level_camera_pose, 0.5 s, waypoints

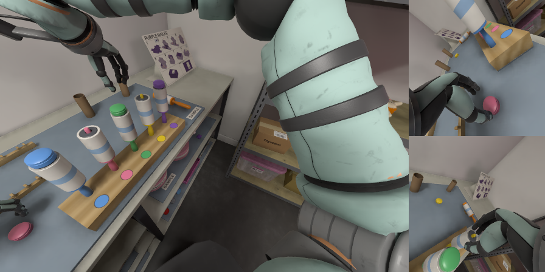R -208 189 342, 1 100 3, 10 -4 99, 27, tips 12 19 105, 18 59 105, 4 59 105. L -420 424 63, 0 100 0, -16 0 -99, 48, tips 13 -9 105, 18 -70 105, 3 -70 105. Base. Head -29 37. Camera 1304, 7 73 68, 100 -10 0
R448547336501600503510496599027t500500500i500500500m500500500 L395606266500600500484500401048t500500500i500500500m500500500 B500500500 E500500

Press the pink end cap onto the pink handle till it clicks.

R448547336501600503510497599027i500500501 L395613266500600500484500401048t500499500m500501500
